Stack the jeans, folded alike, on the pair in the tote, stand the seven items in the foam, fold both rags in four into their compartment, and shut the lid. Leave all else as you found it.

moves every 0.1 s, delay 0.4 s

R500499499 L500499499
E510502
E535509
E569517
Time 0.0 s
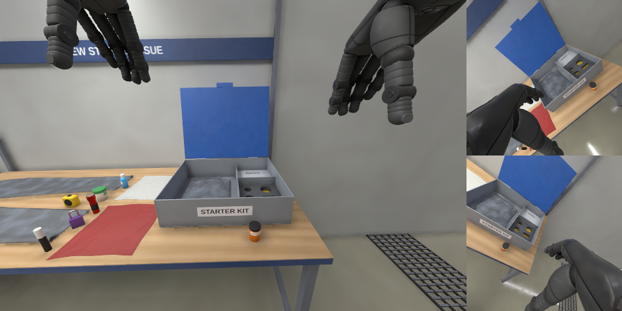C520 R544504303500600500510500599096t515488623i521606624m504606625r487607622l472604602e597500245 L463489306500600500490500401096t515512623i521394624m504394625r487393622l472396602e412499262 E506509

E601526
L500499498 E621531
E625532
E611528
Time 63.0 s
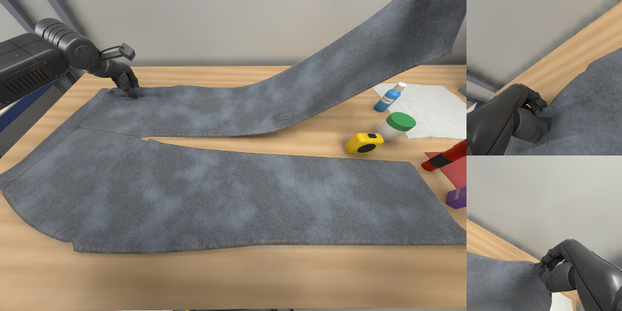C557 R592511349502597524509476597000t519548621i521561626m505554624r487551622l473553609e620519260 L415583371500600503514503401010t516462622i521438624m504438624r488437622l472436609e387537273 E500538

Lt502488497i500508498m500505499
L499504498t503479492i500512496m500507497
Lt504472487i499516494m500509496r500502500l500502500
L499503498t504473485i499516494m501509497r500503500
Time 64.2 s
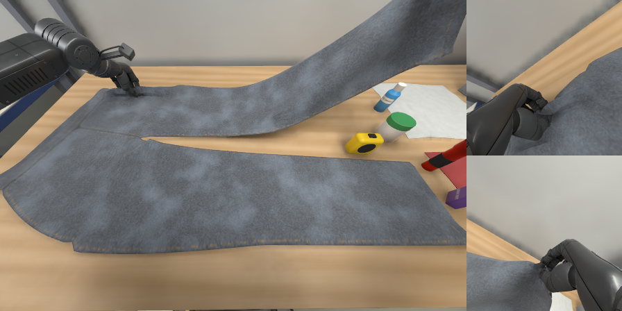C557 R592511349502597524509476597000t519548621i521561626m505554624r487551622l473553609e620519260 L415583371500600503514503401001t518456621i524440624m504440624r487441622l473439609e388537272 E500538

Lt504464476i495525489r500502499l500502500
Lt504463476
Lm501513494r500502500
L500505498t504462475l500501500
Li496526488m502513494r500502500
Ll500501500
Lm502513494
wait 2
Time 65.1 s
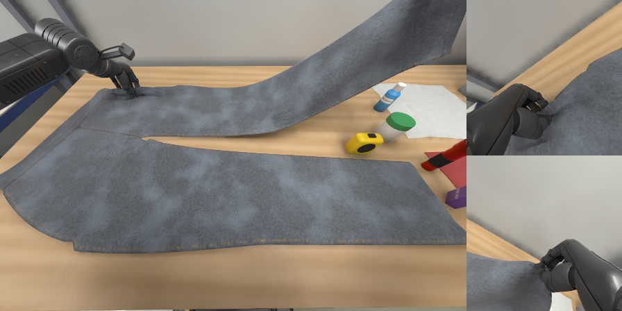C557 R592511349502597524509476597000t519548621i521561626m505554624r487551622l473553609e620519261 L415583372500600503514503401000t518456621i524440625m503442624r487444622l473443609e387537273 E500538

L496503498r500501500
L493501498499499500500
L489497498499498500500
L486493497
L483488496500497500500
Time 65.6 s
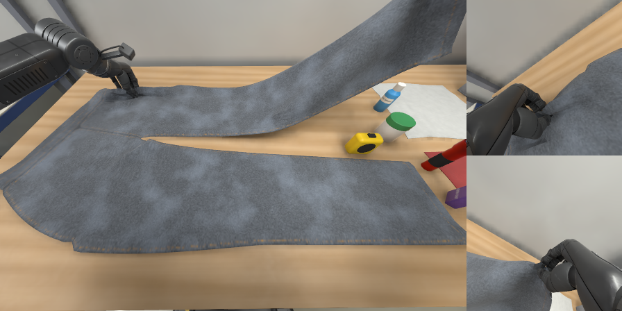C557 R592511349502597524509476597000t519548621i521561626m505554624r487551622l473553609e620519261 L415583371500600503513503401000t517455621i520439625m504442625r487445622l473444609e387537273 E500538

L482485495501497500500i500528487
L481485495501498501500
L480486495501499501500l500501500
L479487495501498500500r500501500
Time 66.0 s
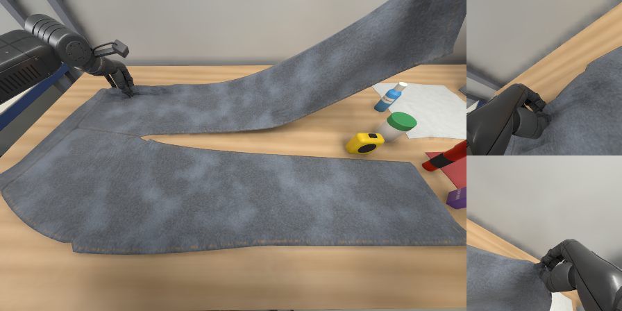C557 R592511349502597524509476597000t519548621i521561626m505554624r487551622l473553609e620519260 L411581370500600502515502401000t517455621i520439625m504442625r487446622l473444609e387537271 E500538

L479487494501498500500
L480487493
L482486493502499501500
L486485493
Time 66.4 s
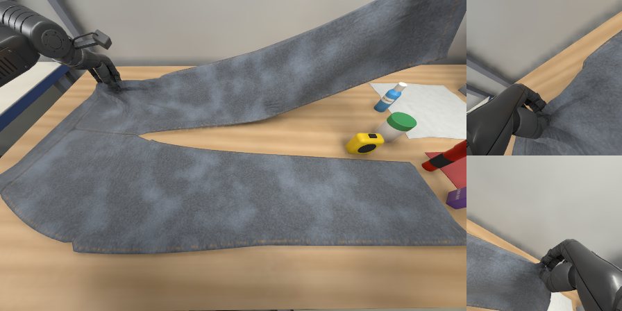C557 R592511349502597524509476597000t519548621i521561626m505554624r487551622l473553609e620519260 L403576369499600503518503402000t517455621i520439625m504442625r487446622l473445609e384536268 E500538

L488485491502499501500
L491484490502500500500e495494492
L493482489502500500500
L494480489502501501500
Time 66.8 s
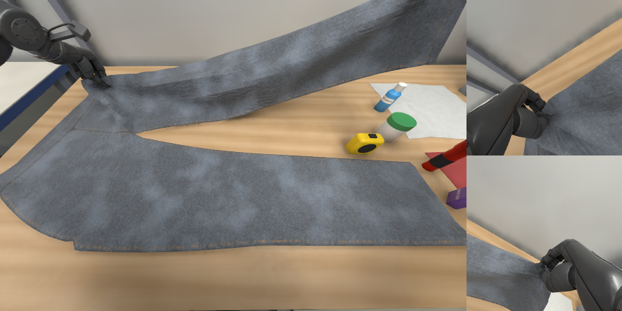C557 R592511349502597524509476597000t519548621i521561626m505554624r487551622l473553609e620519260 L396571367499600505520505402000t517455621i520439625m504442625r487446622l473445609e382535265 E500538

L495480488502501501500
L495479487503501501500
L496478487
L496478486502501500500
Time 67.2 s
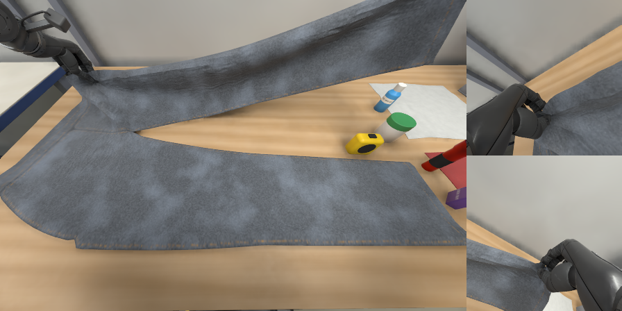C557 R592511349502597524509476597000t519548621i521561626m505554624r487551622l473553609e620519260 L393565364499600507520507402000t517455621i520439625m504442625r487446622l473445609e379533261 E500538

L498480486502502500500
L498481484503502501500
L499482484504503501500
L499483483504503501500
